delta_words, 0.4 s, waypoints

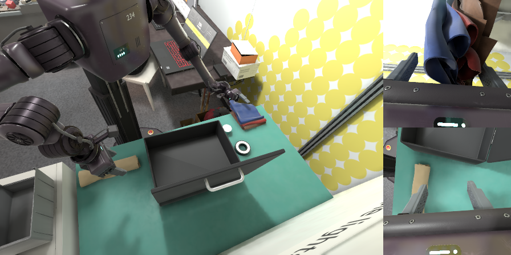R -207 567 252, 28 94 20, 59 0 -81, 68. L 367 832 745, 58 0 -82, 1 100 0, 100. Base. Camera 848, 5 82 58, 100 -6 0

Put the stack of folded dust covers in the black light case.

R right 0 L left 7 up 8 away 18 B500500500
